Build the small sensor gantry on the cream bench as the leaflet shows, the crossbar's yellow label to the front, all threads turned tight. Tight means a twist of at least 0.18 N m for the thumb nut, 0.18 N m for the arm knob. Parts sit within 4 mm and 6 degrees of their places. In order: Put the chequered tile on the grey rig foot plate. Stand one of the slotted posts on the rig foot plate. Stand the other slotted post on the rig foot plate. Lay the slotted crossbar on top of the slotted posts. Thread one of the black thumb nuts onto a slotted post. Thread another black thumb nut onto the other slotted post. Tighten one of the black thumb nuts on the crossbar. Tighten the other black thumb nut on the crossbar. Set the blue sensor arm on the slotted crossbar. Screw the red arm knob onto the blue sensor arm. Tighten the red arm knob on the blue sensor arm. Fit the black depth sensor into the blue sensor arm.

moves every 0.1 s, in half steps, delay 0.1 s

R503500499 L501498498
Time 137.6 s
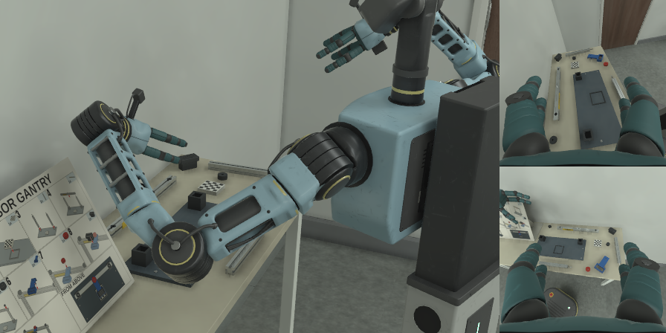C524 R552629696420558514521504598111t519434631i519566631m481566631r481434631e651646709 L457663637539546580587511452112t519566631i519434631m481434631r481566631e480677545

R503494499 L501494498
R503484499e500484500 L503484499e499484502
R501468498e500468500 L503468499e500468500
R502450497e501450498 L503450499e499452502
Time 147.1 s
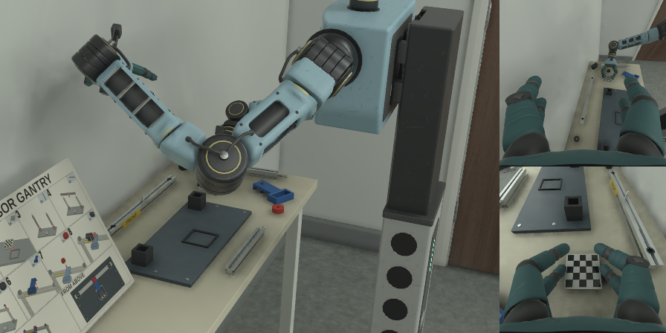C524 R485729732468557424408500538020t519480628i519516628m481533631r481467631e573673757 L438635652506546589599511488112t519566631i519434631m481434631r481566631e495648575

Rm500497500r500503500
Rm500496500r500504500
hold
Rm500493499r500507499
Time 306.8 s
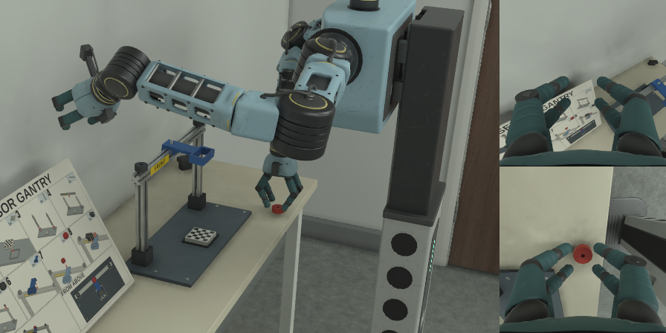C524 R529729704500600500594500465029t519477631i519523631m481522631r481477631e544644772 L426636601448557564578500563038t518527631i519473631m481473631r481527631e527616546

hold
Rt500504500i500495500m500496500r500505500
hold
Rt500504500i500495500m500496500r500505500
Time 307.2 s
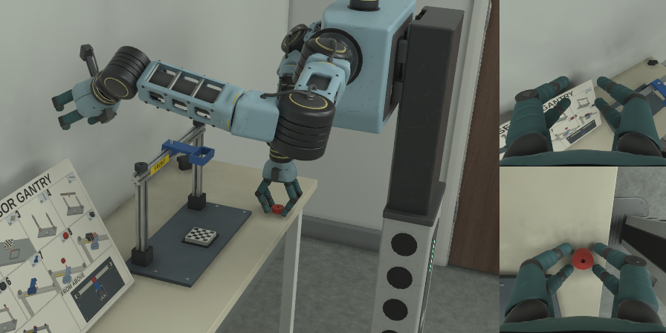C524 R529732704500600500594500465025t519479631i519521631m481521631r481479631e544645772 L426636601448557564578500563038t518527631i519473631m481473631r481527631e527616546

Rt500504500i500495500m500496500r500505500
Rt500504500i500495500m500496500r500505500
Rt500504500i500495500m500496500r500505500
Rt500504500i500495500m500496500r500505500
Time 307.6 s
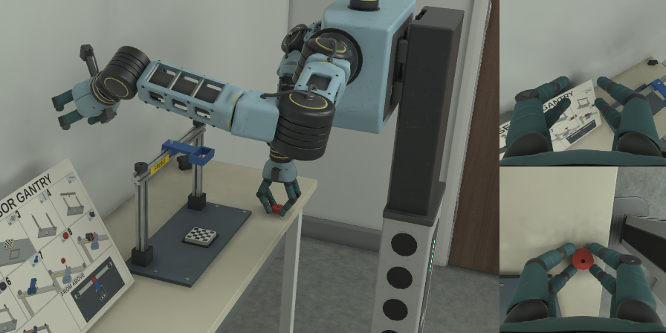C524 R529732704500600500594500465015t519484631i519515631m481516631r481485631e544645772 L426636601448557564578500563038t518527631i519473631m481473631r481527631e527616546

Rt500504500i500495500m500496500r500505500
Rt500504500i500499500m500496500r500501500
Rt499500500i500498499m500499500r500502499
Rt500502499i500493497m500495498r500506497
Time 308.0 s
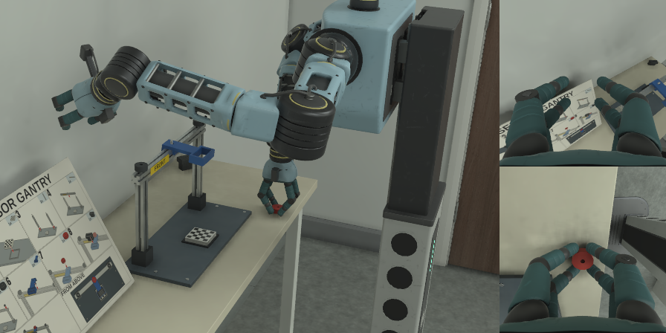C524 R529732704500600500594500465008t519487631i519512632m481513631r481488631e544645772 L426636601448557564578500563038t518527631i519473631m481473631r481527631e527616546

Rt500505497i500488495m500490495r500512495
Rt500507497i500487495m500488495r500513495
Ri500488495r500512495
hold
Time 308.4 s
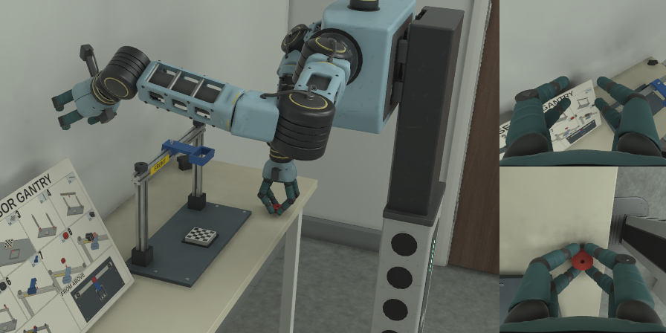C524 R529732704500600500594500465004t519489630i519510630m481510629r481490630e544645772 L426636601448557564578500563038t518527631i519473631m481473631r481527631e527616546

Rt500505498
hold
Rr500512495
hold
R502486501
R503460499
R497424496e489464512
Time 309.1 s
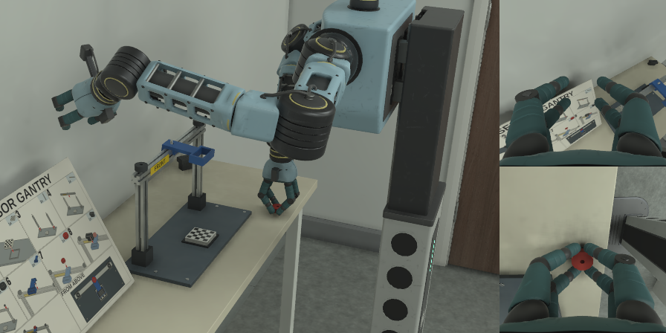C524 R529732704500600500594500465003t519490629i519509630m481509629r481490630e544645772 L426636601448557564578500563038t518527631i519473631m481473631r481527631e527616546

R490392492500496500500e482448515
R478372486500490500500e472438510
R464362478500484500500
R447360468500476500500
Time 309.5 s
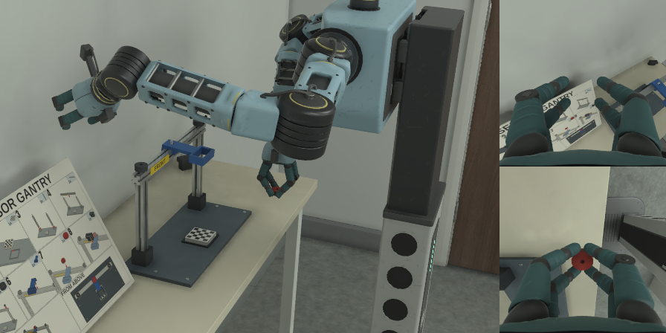C524 R527717702499600499594500466003t519490629i519509630m481509629r481490630e542638774 L426636601448557564578500563038t518527631i519473631m481473631r481527631e527616546

R434364459500468500500
R420372451500460500500
R409380445500456500500
R401388440501450498500
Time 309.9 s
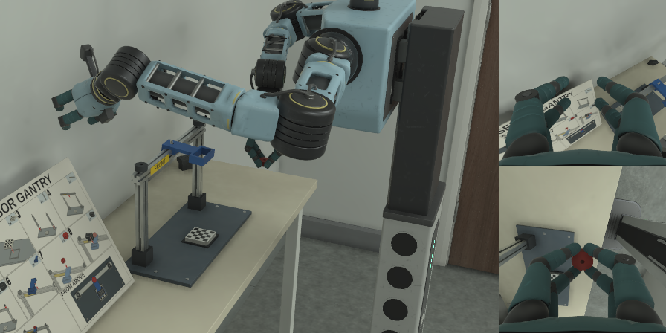C524 R517695697499600500598501482003t519490629i519509630m481510629r481490630e533627771 L426636601448557564578500563038t518527631i519473631m481473631r481527631e527616546

R395396437500446500500
R390406434500442500500
R387414432499440502500
R381422429499438502500
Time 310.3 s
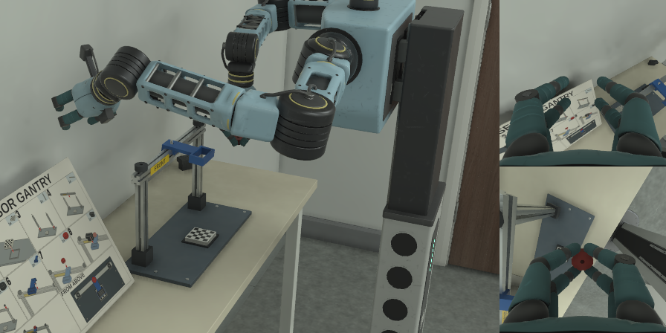C524 R497676685500600500599500515003t519490629i519509630m481510629r481490630e521617756 L426636600448557564578500563038t518527631i519473631m481473631r481527631e527616546

R379428430499436502500
R381438434499438502500
R390450439499442502500
R405464449498452503500
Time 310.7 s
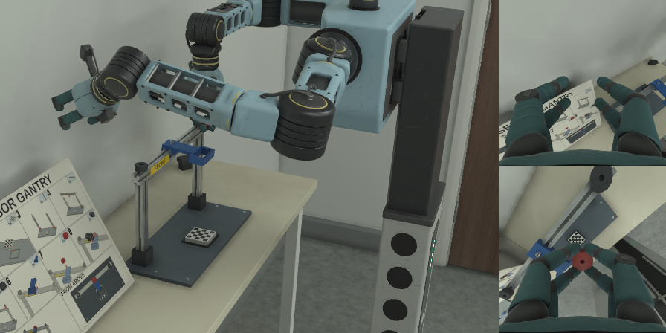C524 R480666675501600500590499544003t519490629i519509630m481509629r481490630e515613743 L426636600448557564578500563038t518527631i519473631m481473631r481527631e527616545

R426476461498466503500
R449486476500480504500
R475494488500490504500
R490498497
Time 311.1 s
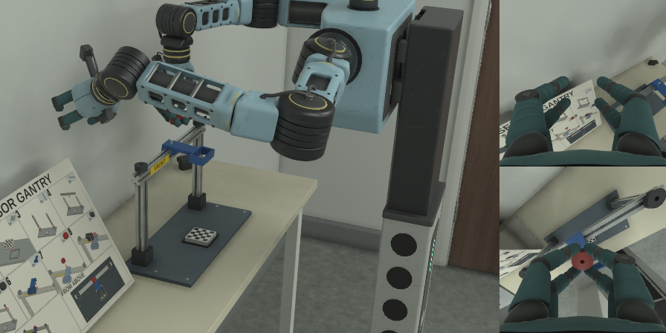C524 R466661668501600500577499563003t519490629i519509630m481509629r481490630e513611729 L426636600448557564578500563038t518527631i519473631m481473631r481527631e528616546

hold
hold
hold
R502516501
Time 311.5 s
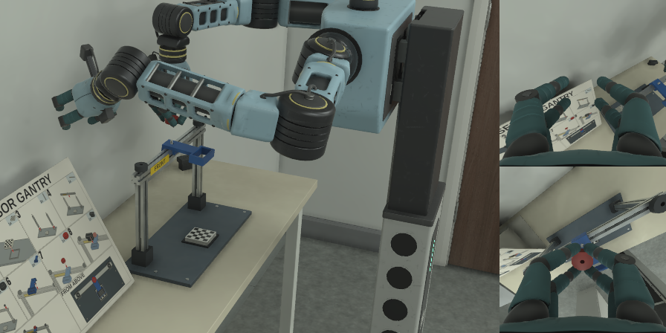C524 R465661667500600500576500565003t519490629i519509630m481509629r481490630e513610727 L426636601448557564578500563038t518527631i519473631m481473631r481527631e528616546

R502532501500500500500
R501544503
R501544503
R502532501500500500500
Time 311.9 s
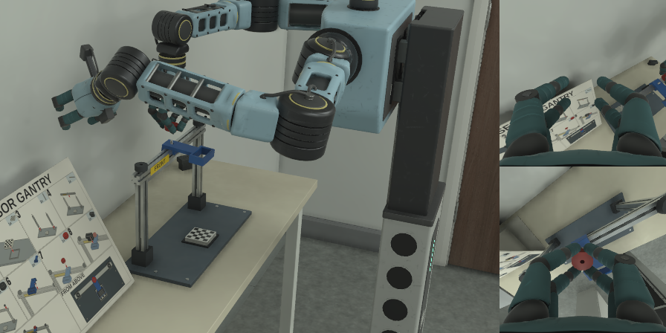C524 R464666667500600500576500565003t519490629i519509630m481509629r481490630e513612727 L426636600448557564578500563038t518527631i519473631m481473631r481527631e528616546

hold
hold
hold
hold
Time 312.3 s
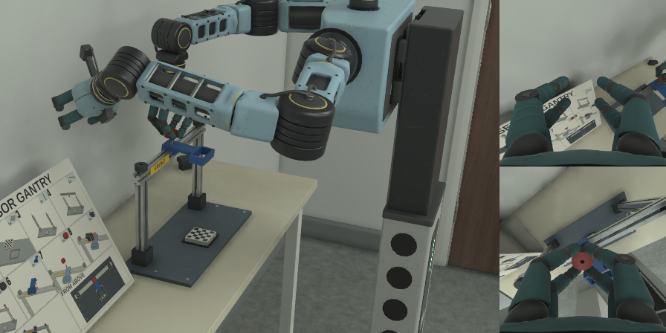C524 R464669667500600500576500565003t519490629i519509630m481509629r481490630e513615727 L426636600448557564578500563038t518527631i519473631m481473631r481527631e528616546

hold
R503500502
R503502502e498496495
R503506502e498496495
R503508502
R503510502
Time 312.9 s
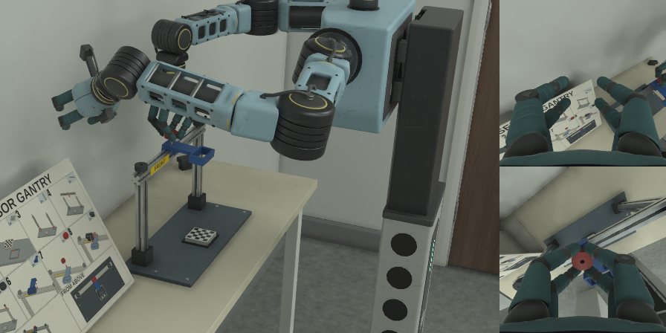C524 R464670667500600500576500565003t519490629i519509630m481509629r481490630e513614727 L426636601448557564578500563038t518527631i519473631m481473631r481527631e528616546

R503510502
R503508502
hold
hold
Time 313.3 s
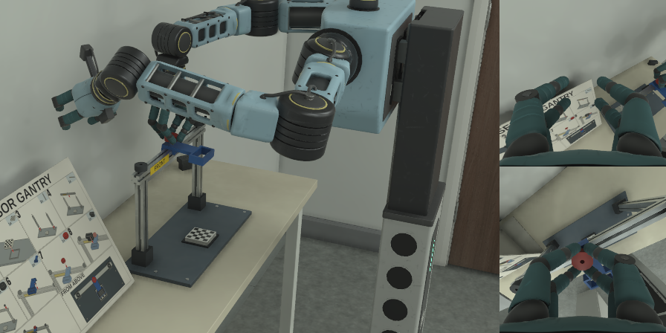C524 R464672667500600500576500565003t519490629i519509630m481509629r481490630e513615727 L426636600448557564578500563038t518527631i519473631m481473631r481527631e527616545

hold
hold
hold
hold
R504498505
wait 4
R503498502500526500500
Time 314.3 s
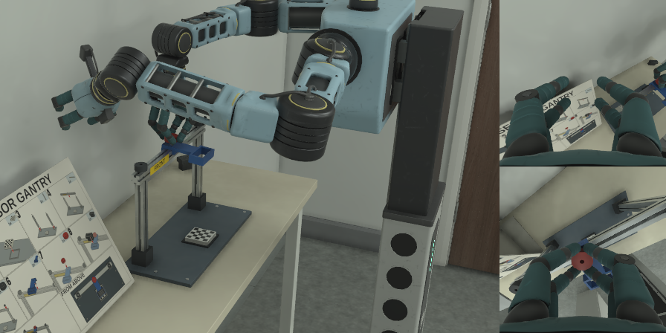C524 R464672667500600500576500565002t519490629i519509630m481509629r481490630e513615728 L426636600448557564578500563038t518527631i519473631m481473631r481527631e528616545

R503498502500572500500
R503498502500616500500
R503498502500642500500e500498496
R503496502500652500500
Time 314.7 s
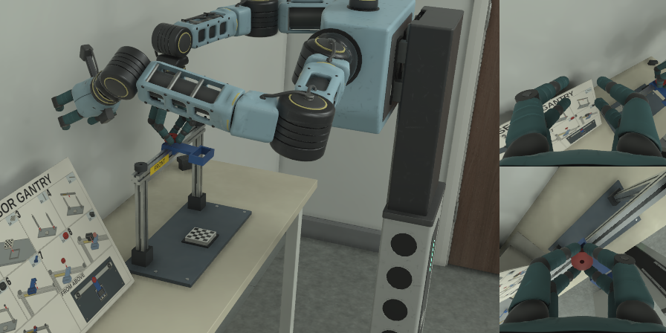C524 R464672667500600500592500538002t519490629i519509630m481509630r481490630e513615727 L426636600448557564578500563038t518527631i519473631m481473631r481527631e527616545

R503496504500656500500
R503498504501658498500
R504498505501658498500e499500493
R504498505500658500500m500490496
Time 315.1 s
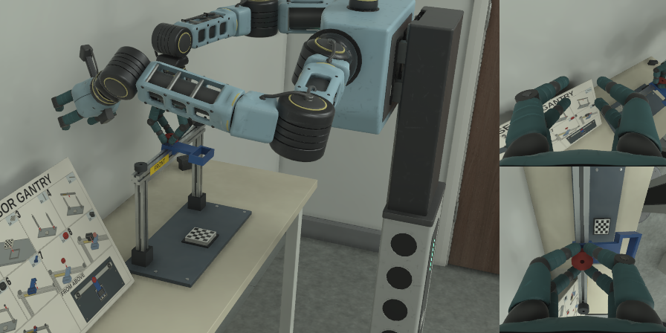C524 R464672667500600500589500455002t519490629i519509630m481510630r481490630e513616727 L426636600448557564578500563038t518527631i519473631m481473631r481527631e527616545

R504498505502656501500
R504498505502656501500e499500493
R504498505500658500500
R504498505500658500500
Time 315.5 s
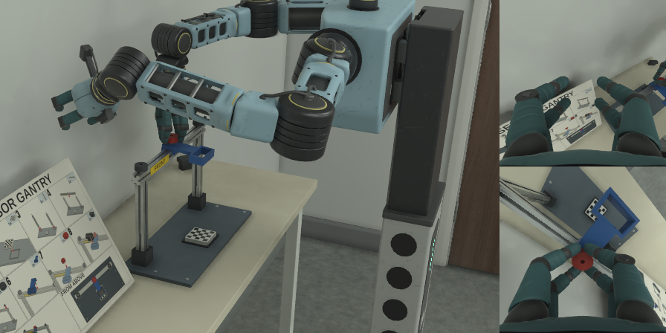C524 R464672667500600500523500403002t519490629i519509630m481510630r481491630e513616727 L426636600448557564578500563038t518527631i519473631m481473631r481527631e528616545

R504498505500658500500e501500498
R504498505500658500500
R504498505500658500500
R504498505500656500500
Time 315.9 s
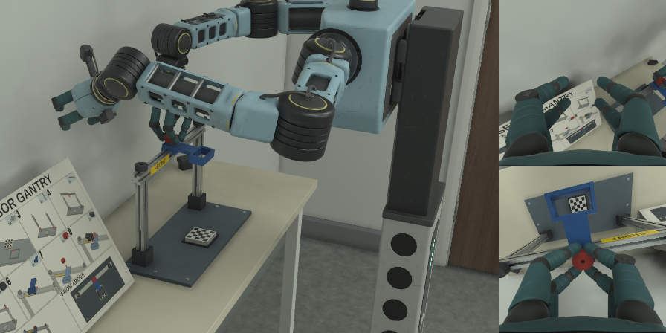C524 R464672667500600500431500428002t519490629i519509630m481510630r481491630e513616727 L426636600448557564578500563038t518527631i519473631m481473631r481527631e527617545

R503498504500656500500e500498496
R504498505500658500500
R505498503502658501500
R505498503502658501500
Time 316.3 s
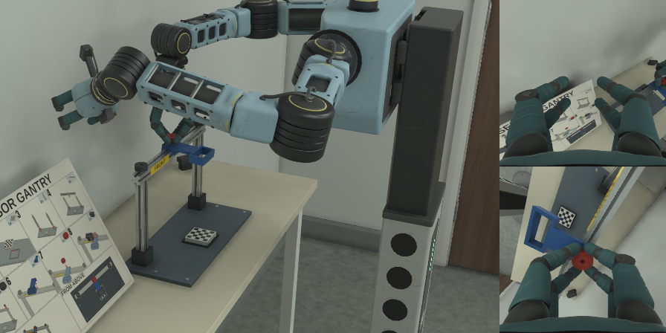C524 R464672667501600500400501496002t519490629i519509630m481510630r481491630e513616727 L426636600448557564578500563038t518527631i519473631m481473631r481527631e527617546

R505498503502656501500
R504498505499656502500e500502500
R503498504499658502500
R503498504499658502500
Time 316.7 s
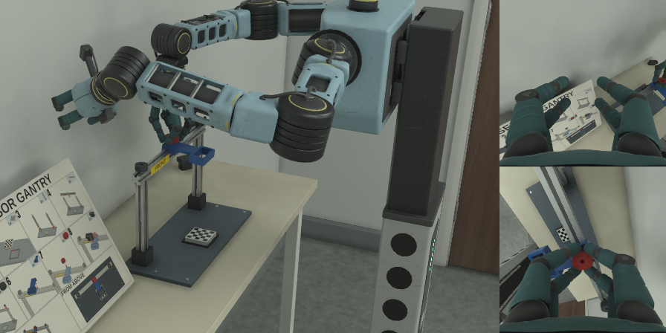C524 R464672667501600500433500575002t520490629i519509630m481509630r481491630e513617727 L426636600448557564578500563038t518527631i519473631m481473631r481527631e527617546

R503498502500658500500
R503498502500630500500t499502500i500494498m500495498r500506498e498498492
Rt500501500i500501500m500501500r500501500
R503496502502508501500t500498500i500502500m500502500r500498500
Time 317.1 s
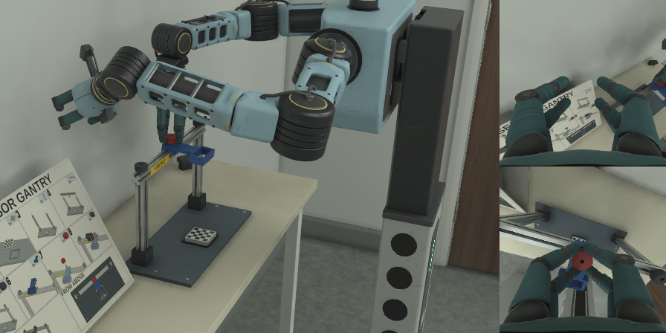C524 R464672667500600500519500598003t519489630i519509630m481509630r481490631e513618727 L426636601448557564578500563038t518527631i519473631m481473631r481527631e527616546

R503494502500436500500t500496500i500504500m500504500r500496500
R503492502500386500500t500491500i500510500m500509500r500491499
R503494502500358500500t499490501i500511500m500510501r500491500
R503496502500348500500t499491501i500508500m500508501r500493500e500496496
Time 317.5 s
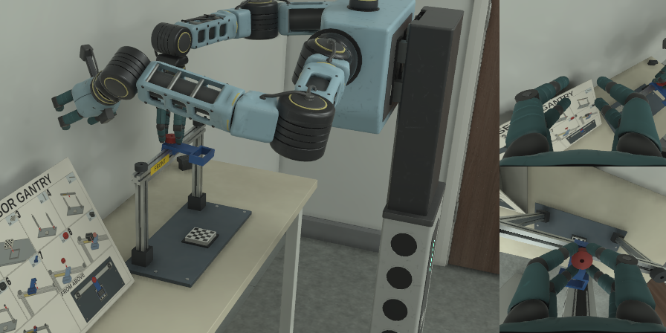C524 R464671667500600500486500599016t520483630i519516631m481515630r481483631e513617727 L426636601448557564578500563038t518527631i519473631m481473631r481527631e527616546

R503498502500344500500t499498501i500503500m500504501r500497500
R502498501500370500500m500501500
R503498502498416499500
hold
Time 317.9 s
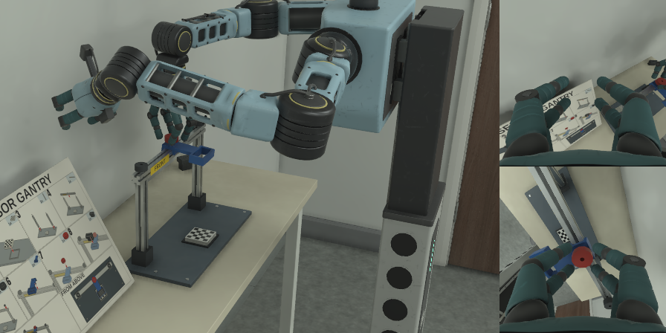C524 R464671667500600501424500565026t519479631i519521631m481521631r481479631e513617727 L426636601448557564578500563038t518527631i519473631m481473631r481527631e528616545

hold
hold
hold
hold
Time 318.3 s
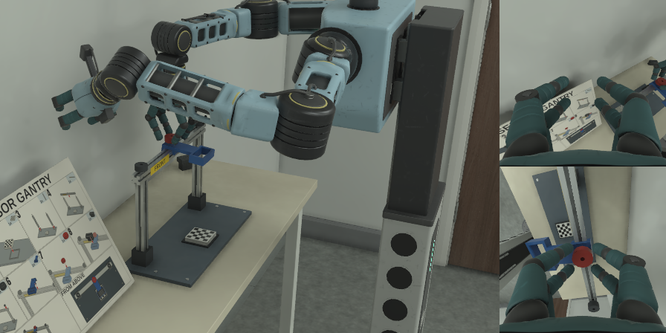C524 R464671667501600500413501550025t518479631i519521631m481520631r481479631e513617727 L426636601448557564578500563038t518527631i519473631m481473631r481527631e528616545

R502500501500492500500
R502500501500452500500
R502500501499406502500e499494497
R503498502499370502500
R503498502499352502500
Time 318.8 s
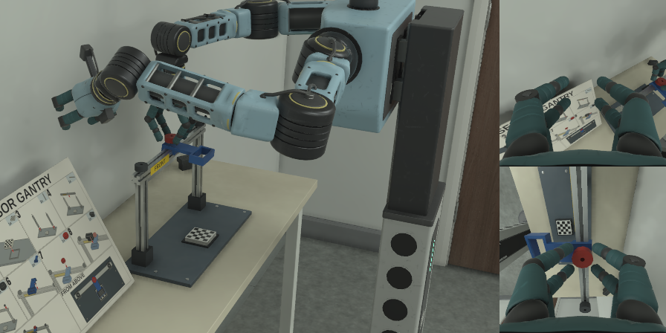C524 R464671667500600500402500521025t518479631i519521631m481520631r481479631e513616727 L426636600448557564578500563038t518527631i519473631m481473631r481527631e528616545

R503498502500346500500
R503500502500344500500e498492495
R504500500500344500500
R503498502500344500500
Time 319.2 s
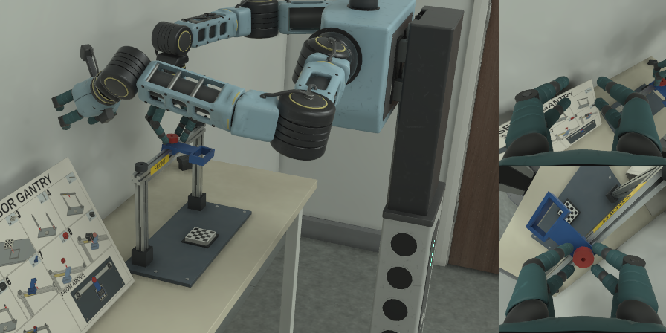C524 R464671667500600500414500449025t518479631i519521631m481520631r481479631e513616727 L426636601448557564578500563038t518527631i519473631m481473631r481527631e528616546

R502498501500344500500
R502498501500342500500
R502498501500342500500e499498493
R503498502500342500500
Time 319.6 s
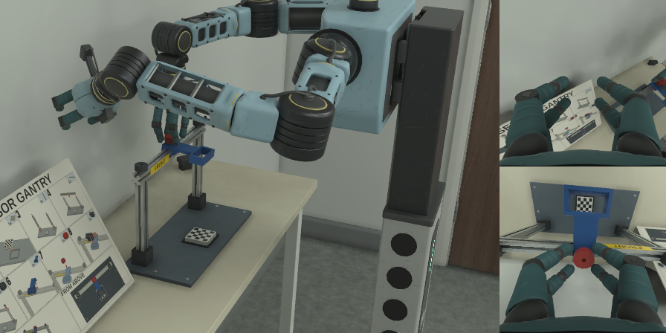C524 R464671667500600500484500401025t518479631i519521631m481520631r481479631e513616727 L426636601448557564578500563038t518527631i519473631m481473631r481527631e527616546

R503498502500344500500
R503500502500344500500e501494498
R503500502500344500500
R503498502500344500500t500505500i500496500m500496500r500504500
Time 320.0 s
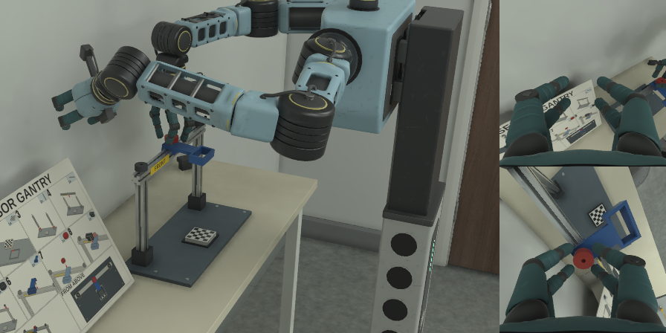C524 R464671667500600500574500432025t518479631i519521631m481520631r481479631e513615727 L426636601448557564578500563038t518527631i519473631m481473631r481527631e527616545

R504498500500344500500
R504498500500344500500t500505500i500496500m500496500r500504500e500500496
R503498499500342500500t500505500i500496500m500496500r500504500
R502498501500352500500t500505500i500496500m500496500r500504500
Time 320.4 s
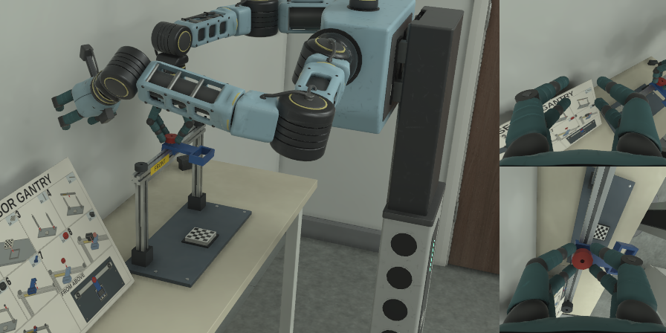C524 R464671667500600500600500502017t518484631i519518631m481517631r481482631e513615727 L426636601448557564578500563038t518527631i519473631m481473631r481527631e527616545

R503500502500394500500t500505500i500496500m500496500r500504500
R503500502500446500500t500505500i500496500m500496500r500504500
R503498502500484500500t499500500i500496500m500501500r500499500
R503498502499510502500t500499500i500496500e497494496
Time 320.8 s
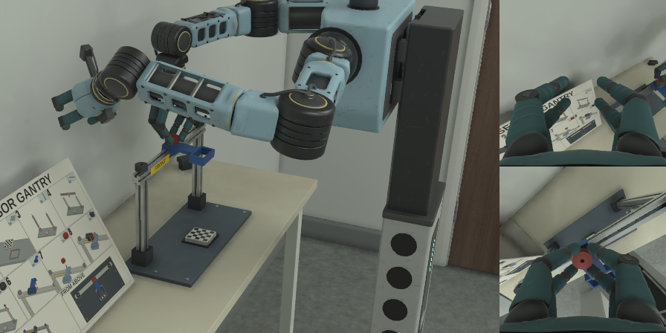C524 R464671667500600501578499562007t519490631i519513631m481513631r481485631e513615727 L426636601448557564578500563038t518527631i519473631m481473631r481527631e528616545

R503500502499554502500i500496500
R503500502499598502500i500495500
R503500502500632500500i500495500r500501500
R504498500500648500500i500495500e500498496
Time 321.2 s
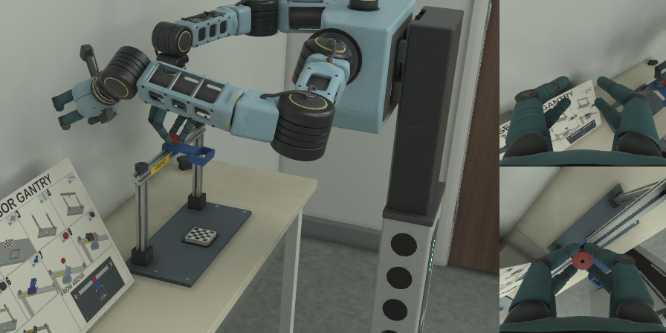C524 R464671667500600500590500543004t519488631i519509631m481516631r481484631e513615727 L426636601448557564578500563038t518527631i519473631m481473631r481527631e528616546

R503498499500654500500t500503499i500497499m500496499r500504499
R503498499500656500500t500506498i500494497m500491497r500509497
R503498499500656500500t500509496i500491494m500486494r500513494
R502498501500656500500r500512495e501500498
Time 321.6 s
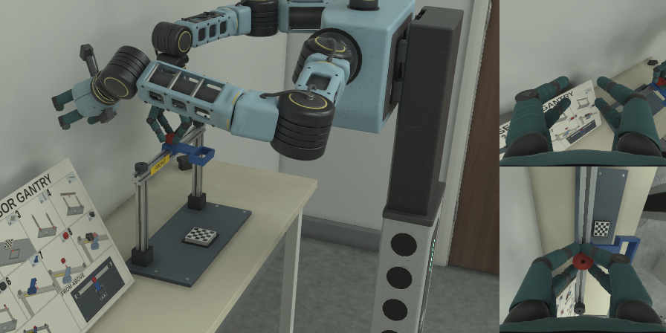C524 R465671667500600500592500462000t519491631i519505630m481515631r481485631e513615727 L426636601448557564578500563038t518527631i519473631m481473631r481527631e528616546

R502498501500656500500m500487495
R502498501500656500500
R502498501500656500500e500500496
R503498502500656500500
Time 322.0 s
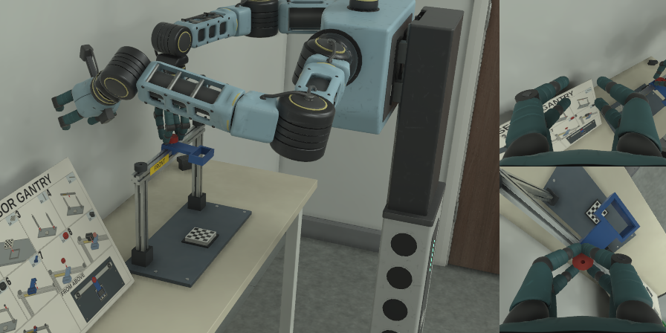C524 R465671667501600500530500405000t519492630i519504629m481514630r481487630e513616727 L426636600448557564578500563038t518527631i519473631m481473631r481527631e527617546

R503498502502656501500
R503498504502656501500e500502496
R503498504500656500500
R503498504499656502500e497496496
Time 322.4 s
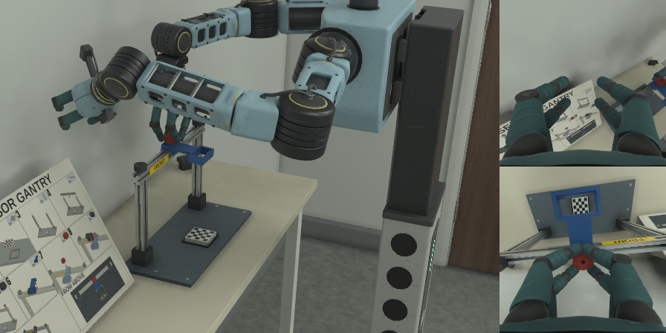C524 R464671667500600500446501416000t519493630i519505629m481514631r481487630e513616727 L426636600448557564578500563038t518527631i519473631m481473631r481527631e528616545

R504498505500656500500
R504498505500656500500
R504496505500656500500
R506498506502656501500
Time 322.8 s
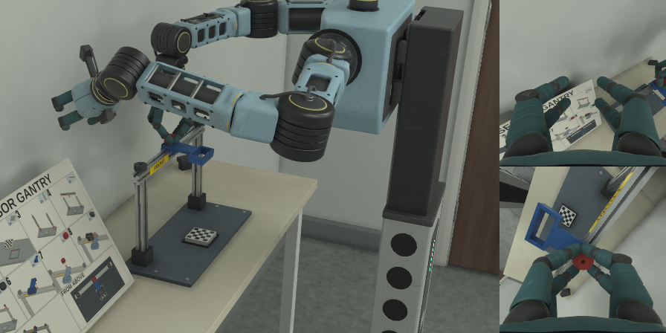C524 R464671667500600500401500487000t519493629i519505630m481514631r481487630e513616727 L426636600448557564578500563038t518527631i519473631m481473631r481527631e528616545

R506498506502656501500e500502496
R506498506500656500500e499496497
R505498507500656500500
R505498507500656500500
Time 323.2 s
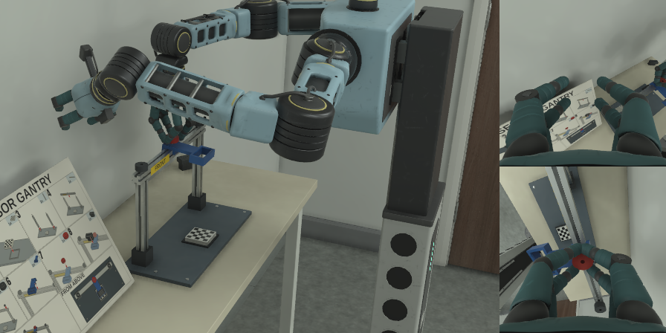C524 R464671667500600500434500575000t519494629i519503629m481513630r481487630e513616727 L426636600448557564578500563038t518527631i519473631m481473631r481527631e528616545

R506496506500656500500
R507496504502648501500m500489496
R505496503502604501500t499499500i500499499m500494497r500507497
Rt499491502i500510502m500502500r500500499
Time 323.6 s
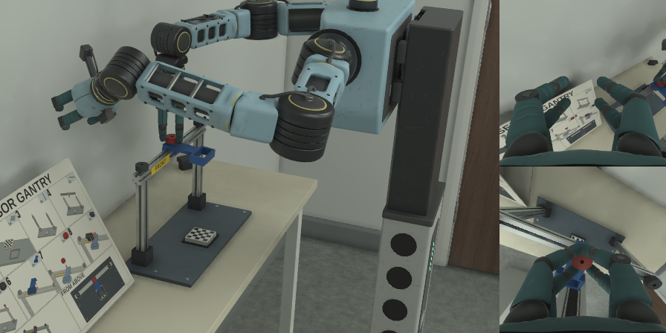C524 R464671667500600500512500599000t519494629i519503629m481513630r481486630e513618727 L426636601448557564578500563038t518527631i519473631m481473631r481527631e528617546

Rt500486502i500517502m500507500r500494500
Rt500486502i500518502m500507501r500494501
R503498502500500500500t500491501i500516502m500507501r500494501
Rt500497501i500506501m500503501r500497501
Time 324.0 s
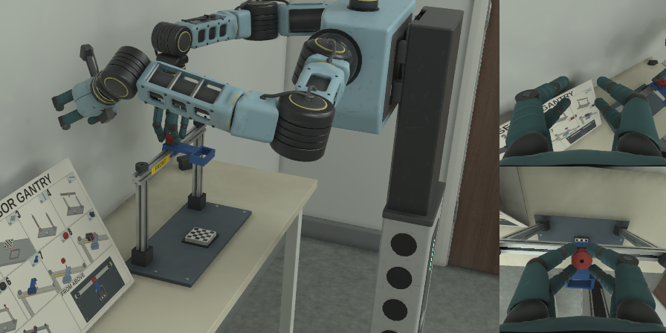C524 R464671667500600500528500596021t519480631i519518631m481519631r481481631e513618727 L426636601448557564578500563038t518527631i519473631m481473631r481527631e527617546

Rt500499500i500501500m500501500r500499500
Rt500501500
R503500502500474500500
R503500502500426500500e501494498
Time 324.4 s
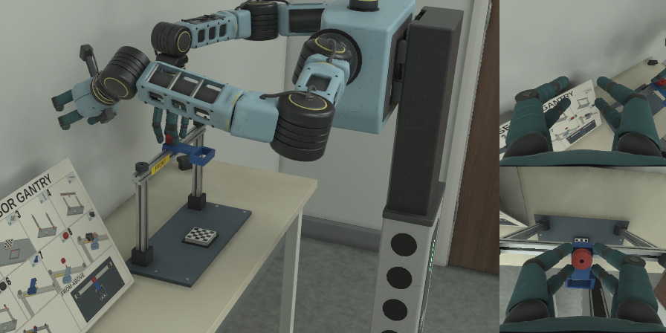C524 R464671667501600500527499596026t519479631i519522631m481521631r481479631e513618727 L426636601448557564578500563038t518527631i519473631m481473631r481527631e527617546

R503500502500384500500
R503498502499358502500
R503498502498348499500
R503498502498346499500e499494497
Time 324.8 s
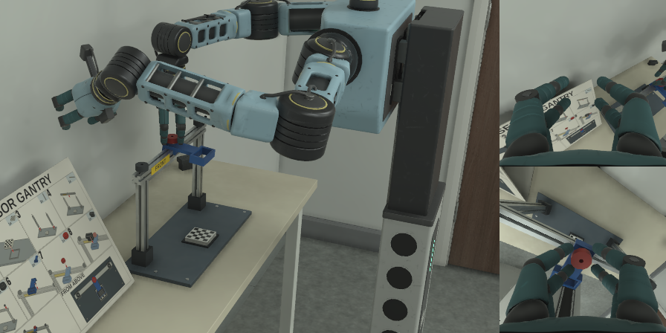C524 R464671667500600501476499597025t519480631i519521631m481520631r481479631e513617727 L426636601448557564578500563038t518527631i519473631m481473631r481527631e528616546

R502498501498344499500
R502498501500344500500
R503498502500344500500
R503498502500344500500e501496498
